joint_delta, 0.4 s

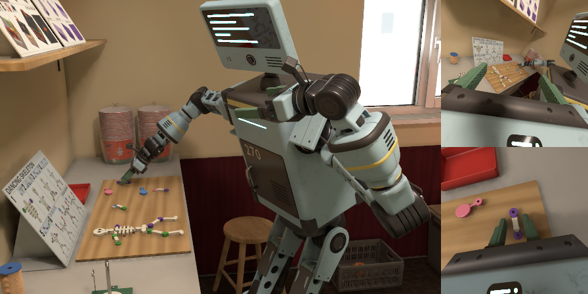R joints 90 96 -114 86 -126 6 47, 384 -716 848, 66 -23 -72, -33 -95 0, 33. L joints 44 69 28 113 -39 78 -9, 334 336 1354, 30 -94 -16, -90 -33 27, 110. Torso joints 470. Base. Camera 867 1186 1528, -44 -86 -27, -89 46 -2

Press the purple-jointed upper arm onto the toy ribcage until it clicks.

R487497509496521494485500
